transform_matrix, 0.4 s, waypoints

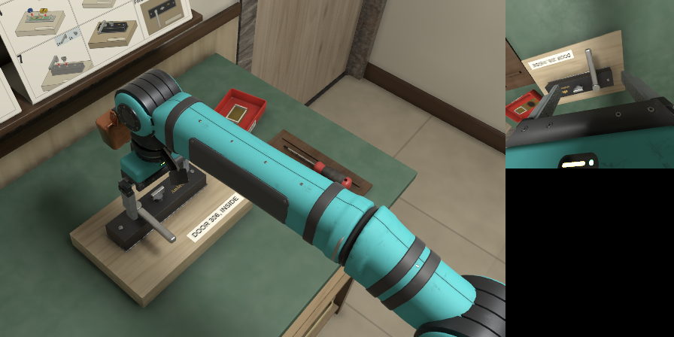R 749 67 216, 0 0 -100, -3 100 0, 110. Base. Camera 250 427 992, 41 -52 -75, -72 -69 8
matrix: -1.000 -0.029 0.004 0.749 -0.029 1.000 0.002 0.067 -0.004 0.002 -1.000 0.216; gripper: 0.110
base: 0.000 0.000 0.000

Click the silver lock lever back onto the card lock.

done
